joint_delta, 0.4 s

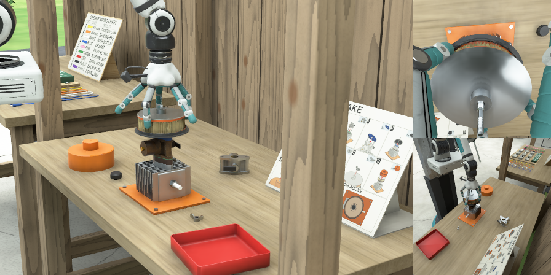R joints 6 22 126 0 32 -50, 474 -40 965, 0 0 -100, 72 70 0, 123, tips 0 -71 146, 113 -37 129, 40 55 146, -40 56 146, -113 -37 129. Torso joints 762. Base. Camera 31 -1671 1395, 32 91 -28, 94 -33 0

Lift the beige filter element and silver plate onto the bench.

R500495501500504500483t500513501i493502506m493490501r508488501l507502506 B500500500
